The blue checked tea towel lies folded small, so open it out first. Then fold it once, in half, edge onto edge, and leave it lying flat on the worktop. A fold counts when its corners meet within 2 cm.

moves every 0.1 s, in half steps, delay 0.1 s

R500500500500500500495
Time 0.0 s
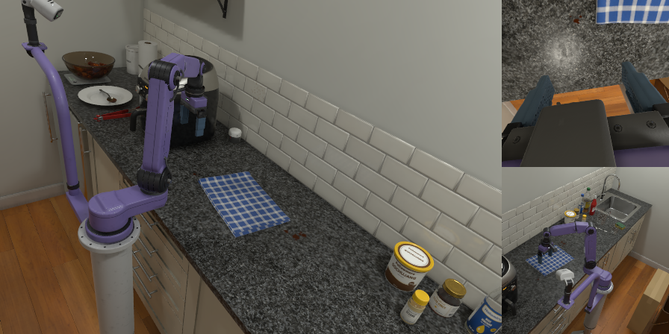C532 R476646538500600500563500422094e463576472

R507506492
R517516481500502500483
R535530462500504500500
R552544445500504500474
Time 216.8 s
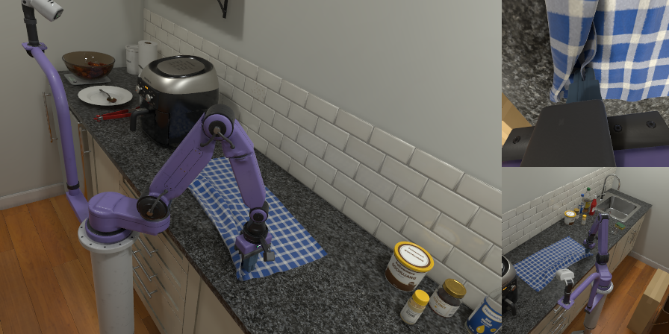C532 R537700431504600502581496558002e503584432

hold
hold
hold
hold
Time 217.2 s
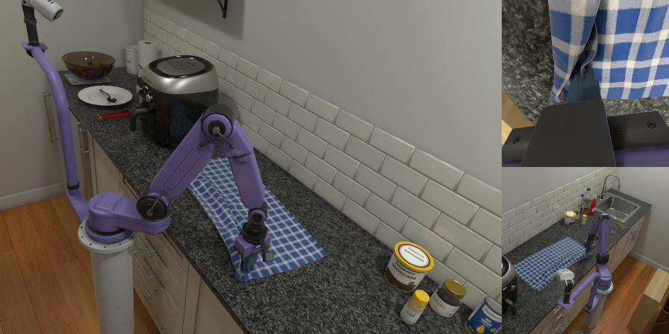C532 R537700431504600502581496558002e502584431

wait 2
R500490500
R500478500498500502500
R504458502498502504500
R508440505498502504500
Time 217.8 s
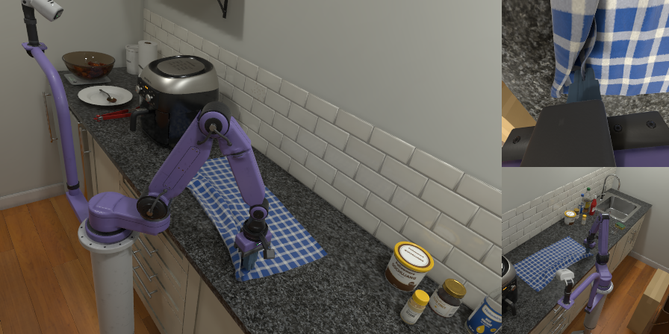C532 R537697431502600501581497558002e500583432

R516428507498502504500
R523422512498504504500
R531422518
R539426521500502500500
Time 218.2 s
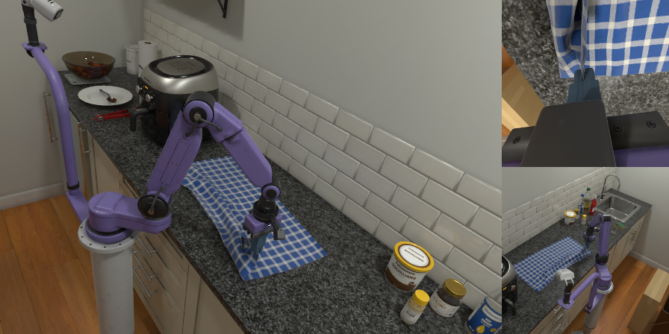C532 R541680433500600499583500556002e491579434

R546434525500504500500
R548442529
R539458523
R527474514
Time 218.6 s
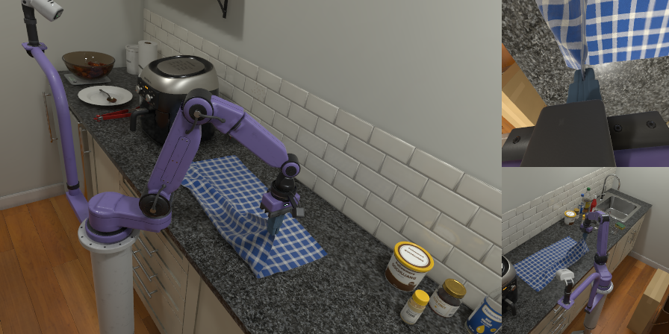C532 R551666439500600499584500555002e490579437

R514488507
hold
R502500500
hold
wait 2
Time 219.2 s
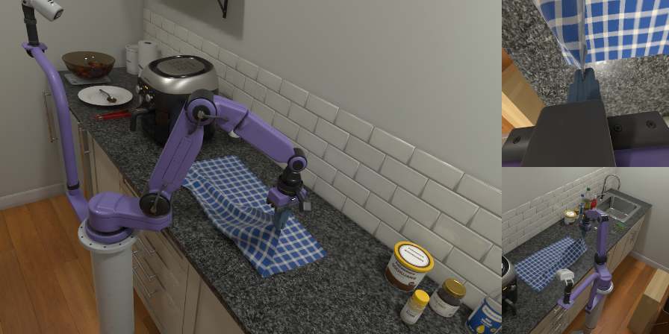C532 R554664440500600499584500555002e492579438

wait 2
R502500500500502500500
R512498505
R525496510
R545496515502502500500
R563496520
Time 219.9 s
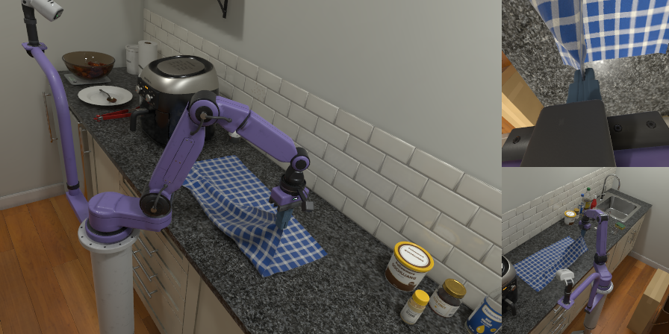C532 R556663441500600499584500554002e494580438

R569502523500502498500
R569512523500504498500
R567520520
R559526520500502500500
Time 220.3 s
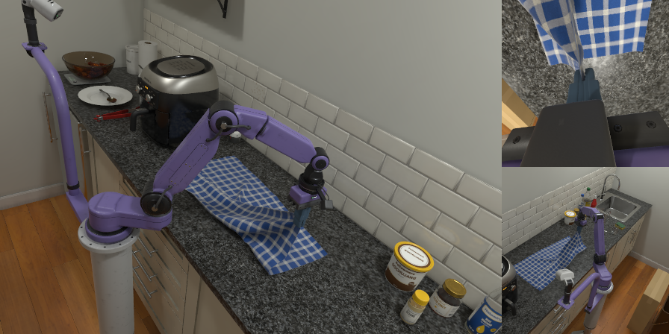C532 R571664446500600500585500552002e506587441

R543522515
R528514508
R514506503
hold
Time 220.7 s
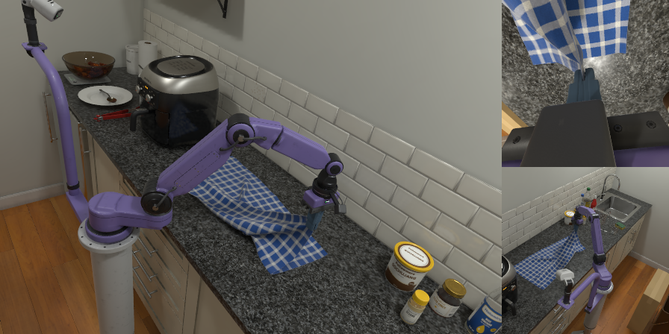C532 R581669449500600500586500551002e516594443

hold
R500500500
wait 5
R510510503500502500500
R520522505
R532538508500502500500
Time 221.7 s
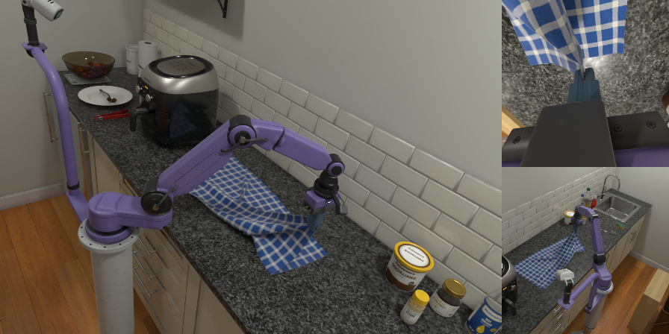C532 R582670450500600500586500551002e517595444

R542550509
R542558509500502500500
R534562506
R526560504500504498500
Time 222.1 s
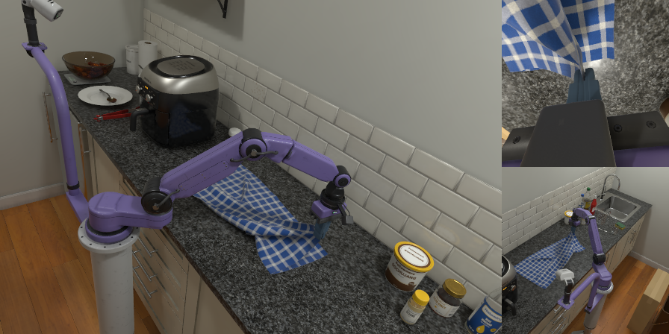C532 R591682452500600500587500550002e528607446

R520556503
R514542503
R510528501
R504514498
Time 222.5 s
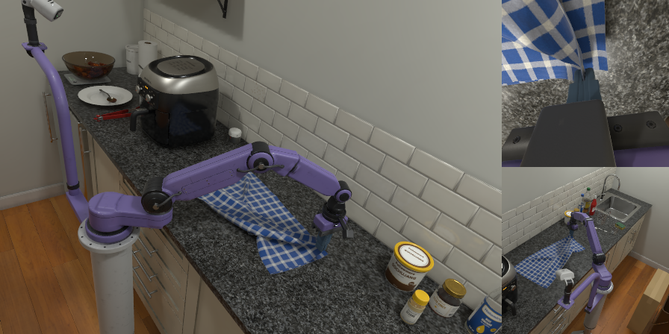C532 R595692453500600500588500548002e531613446

R500504500
hold
hold
R500504500
